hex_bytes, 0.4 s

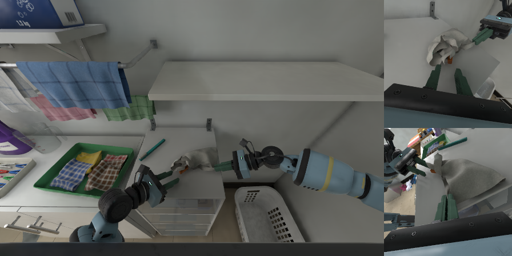R 109 495 284, -88 47 7, 20 22 95, 2. L -77 496 242, 66 46 60, 68 0 -74, 33. Base. Head 0 43. Camera 1398, 0 68 73, 100 0 0

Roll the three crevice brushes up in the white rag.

800800800800800800F3380180285B800800800B40800800800800800
